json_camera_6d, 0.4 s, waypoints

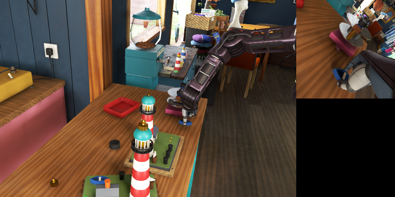R 167 104 1210, -6 90 43, 21 -41 89, 9, tips 13 24 104, 13 55 105, 6 37 57, -8 34 52, -18 33 47. Base. Camera 652, 5 -90 -44
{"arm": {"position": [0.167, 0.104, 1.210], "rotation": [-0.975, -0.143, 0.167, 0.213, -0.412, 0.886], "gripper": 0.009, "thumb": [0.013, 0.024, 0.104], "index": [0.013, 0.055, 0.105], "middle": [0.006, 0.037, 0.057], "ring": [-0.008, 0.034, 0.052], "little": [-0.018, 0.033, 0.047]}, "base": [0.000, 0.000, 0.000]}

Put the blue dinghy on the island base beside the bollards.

{"arm": {"position": [0.154, 0.094, 1.213], "rotation": [-0.996, -0.014, -0.089, -0.076, -0.402, 0.913], "gripper": 0.000, "thumb": [0.014, 0.039, 0.100], "index": [0.014, 0.042, 0.101], "middle": [0.006, 0.037, 0.054], "ring": [-0.008, 0.034, 0.050], "little": [-0.018, 0.033, 0.044]}, "base": [0.000, 0.000, 0.000]}
